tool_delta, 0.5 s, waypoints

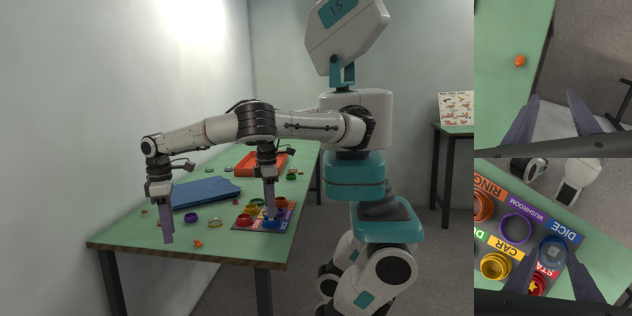R 76 424 959, 0 100 0, 7 0 -100, 51. L -229 397 789, 0 100 0, 13 0 -99, 50. Base. Camera 485, -2 24 97, 100 9 0

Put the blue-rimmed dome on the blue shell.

R500501509500500500490 L500500500500500500500 B500500500
